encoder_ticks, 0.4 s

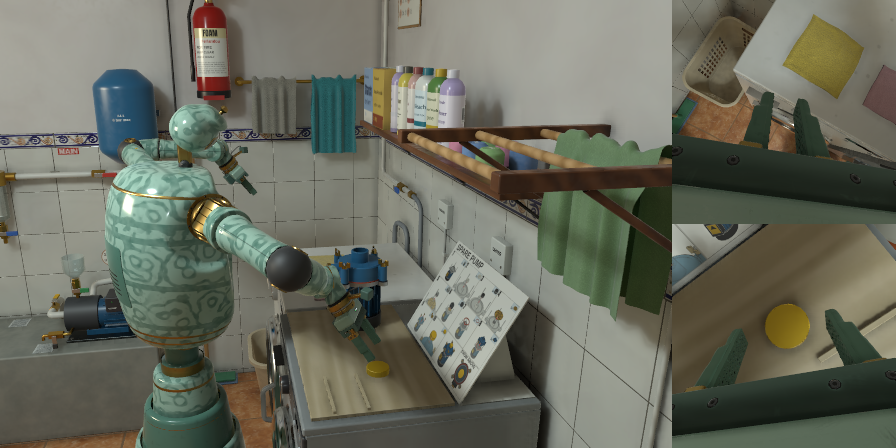R joints 60 88 -90 132 51 -86 -47, 362 -457 80, 43 -41 -81, -69 -72 0, 81. L joints 47 106 -38 122 104 -61 -139, 432 457 296, 61 -4 -79, -6 -100 1, 22. Torso joints 372. Base. Camera -395 -1540 797, 49 82 -28, 86 -52 0
2730,3048,1028,3552,2627,1066,1513,81,2580,3252,1616,3442,3236,1359,461,22,372,0,0,2048

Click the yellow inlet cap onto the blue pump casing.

2712,3025,1018,3518,2594,1090,1519,81,2580,3251,1616,3441,3235,1359,462,22,372,0,0,2048
